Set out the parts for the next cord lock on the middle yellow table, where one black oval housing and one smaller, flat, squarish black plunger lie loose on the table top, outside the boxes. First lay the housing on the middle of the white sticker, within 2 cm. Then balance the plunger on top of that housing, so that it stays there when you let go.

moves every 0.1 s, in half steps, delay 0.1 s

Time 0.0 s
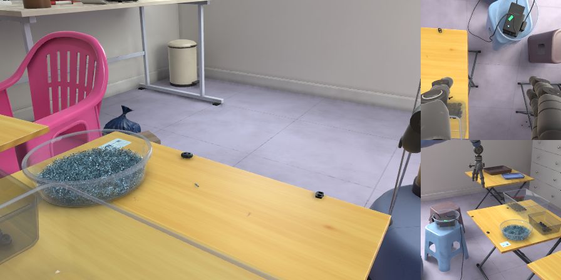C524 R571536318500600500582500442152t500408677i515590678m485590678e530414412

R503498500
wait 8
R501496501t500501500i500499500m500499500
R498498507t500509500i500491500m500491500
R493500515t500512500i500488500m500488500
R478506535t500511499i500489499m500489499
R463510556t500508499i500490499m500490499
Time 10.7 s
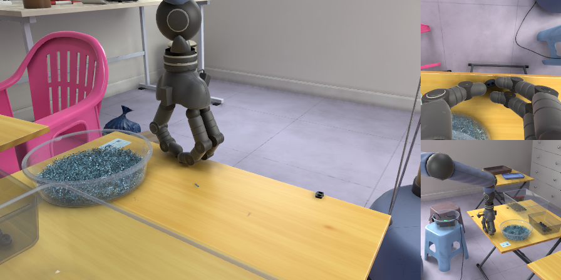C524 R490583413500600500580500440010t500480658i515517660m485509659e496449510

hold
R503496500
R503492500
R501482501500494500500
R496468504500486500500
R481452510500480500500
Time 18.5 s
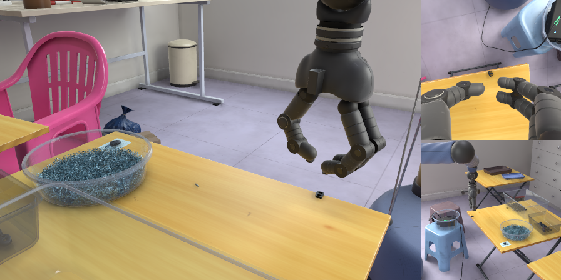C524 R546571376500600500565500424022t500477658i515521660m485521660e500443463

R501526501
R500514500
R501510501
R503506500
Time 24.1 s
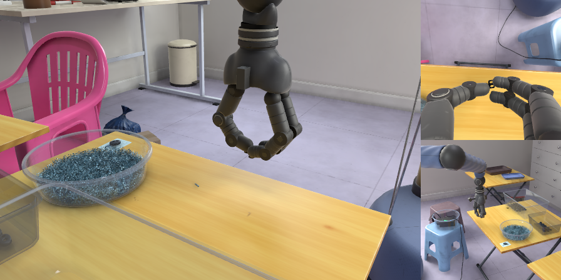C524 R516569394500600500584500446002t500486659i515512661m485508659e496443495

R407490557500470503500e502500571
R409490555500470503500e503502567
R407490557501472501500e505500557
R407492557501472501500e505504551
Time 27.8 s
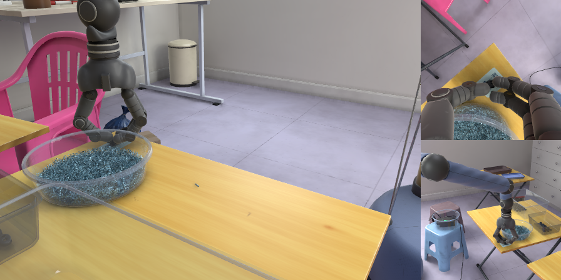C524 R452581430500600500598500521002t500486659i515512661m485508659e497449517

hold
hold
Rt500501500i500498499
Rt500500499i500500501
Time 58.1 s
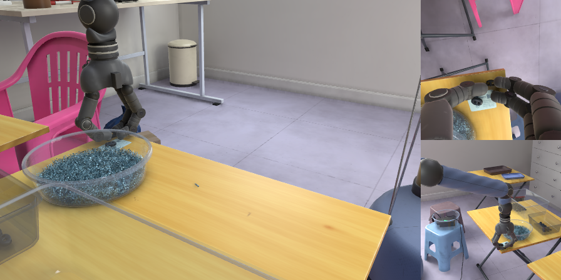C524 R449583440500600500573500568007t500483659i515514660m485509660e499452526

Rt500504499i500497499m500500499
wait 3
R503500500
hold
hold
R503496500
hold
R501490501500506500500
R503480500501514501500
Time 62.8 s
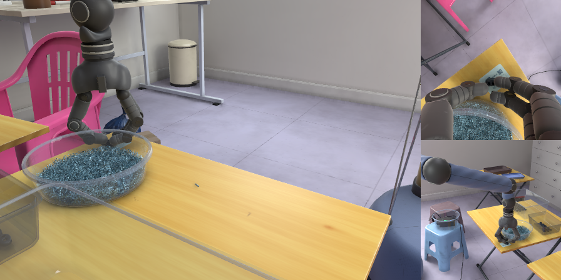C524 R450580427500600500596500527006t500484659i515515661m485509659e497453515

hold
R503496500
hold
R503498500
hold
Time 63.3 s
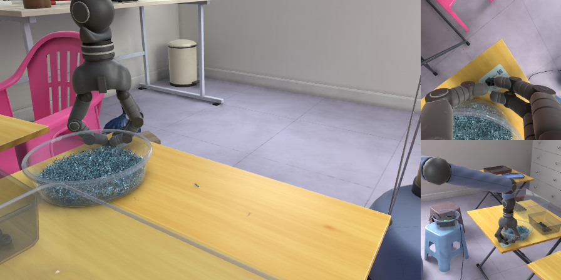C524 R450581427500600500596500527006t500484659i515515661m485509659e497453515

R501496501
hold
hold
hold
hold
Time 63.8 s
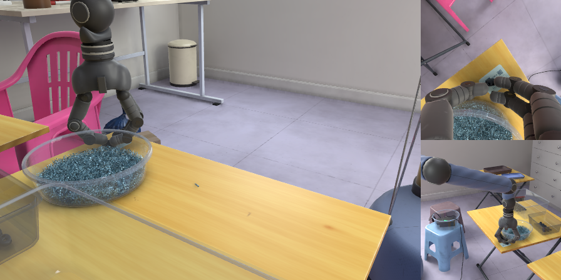C524 R450581427500600501596500527006t500484659i515515661m485509659e497453516

hold
R503496500
hold
R503494497
hold
Rt500502499i500495498
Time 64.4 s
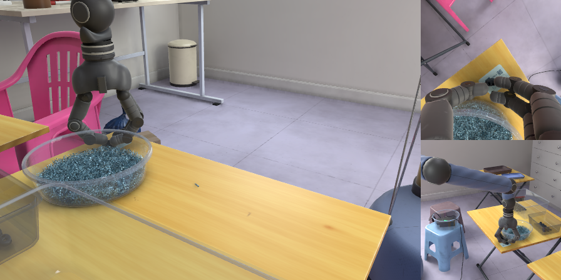C524 R450580427500600500596500527006t500484659i515515661m485509659e497453515

R503498500
hold
hold
hold
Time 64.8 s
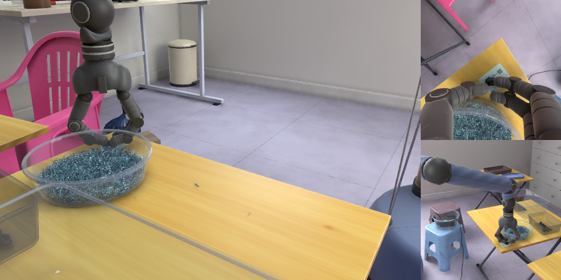C524 R450580427500600501596500527006t500484659i515515661m485509659e497453515

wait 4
Rt500501499i500498499
Rt500501500i500499500
Rt500498500i500502500m500502500
Rt500497500i500503500m500503500
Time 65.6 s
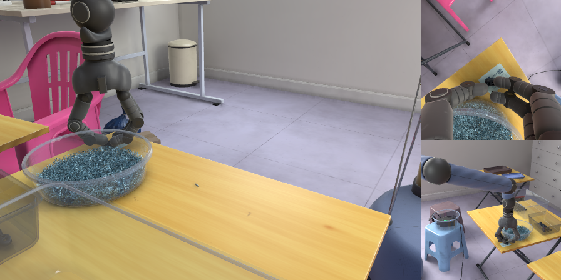C524 R450580427500600500596500527006t500483659i515515661m485509659e497453515

Rt500495500i500505500m500506500
Ri500505500m500509501
Rt500498499i500503499
hold
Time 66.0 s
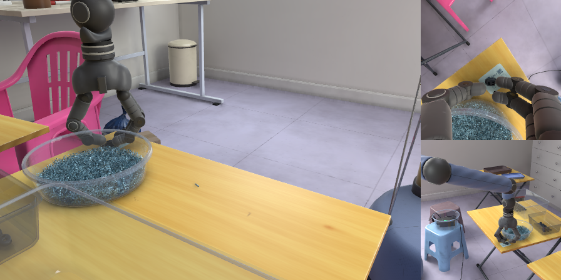C524 R450581427500600500596500527017t500479659i515520661m485517660e497453515

Rm500502500
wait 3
R501494501
R501490501
R501478501
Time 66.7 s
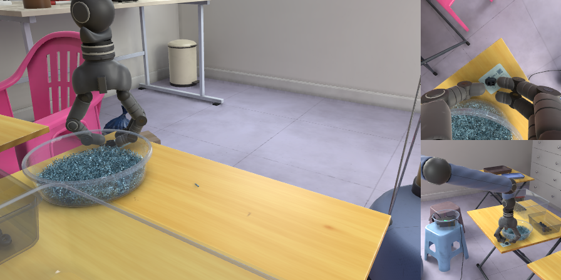C524 R450580427500600501596500527019t500478658i515520660m485520660e497453516

R503464503499500501500
R503442509
R503422514
R501406518
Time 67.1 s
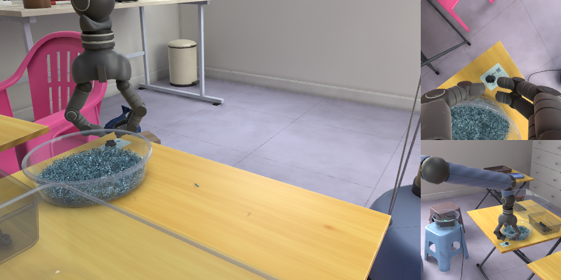C524 R450572428500600500596500527019t500478658i515520660m485520660e498450521

R501404521e507468527
R503412523e507460521
R503428520e505466514
R501454516
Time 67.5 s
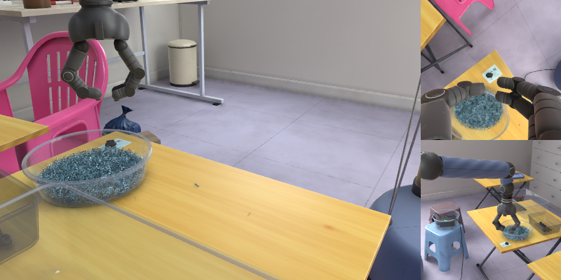C524 R450553432499600499596501527019t500478658i515520660m485520660e500443527

R501478507
R501490501
hold
hold
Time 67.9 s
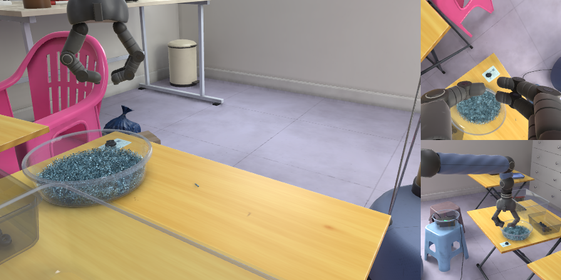C524 R450549434500600500596500527019t500478658i515520660m485520660e500442528

hold
hold
hold
hold
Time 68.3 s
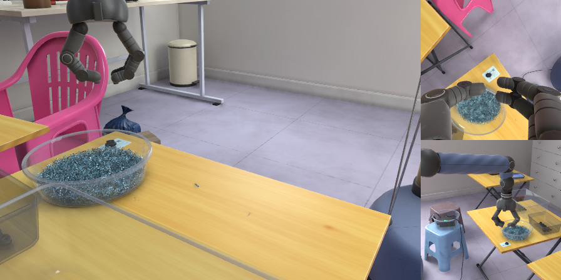C524 R450549434500600500596500527019t500478658i515520660m485520660e500442527

hold
hold
hold
hold
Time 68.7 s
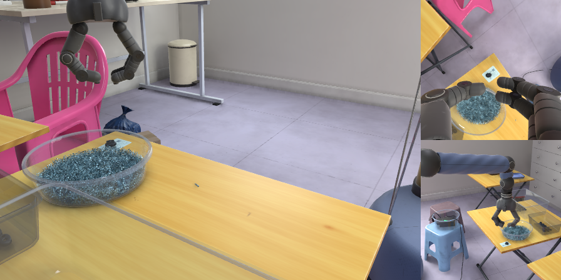C524 R450549434500600500596500527019t500478658i515520660m485520660e500442527

done
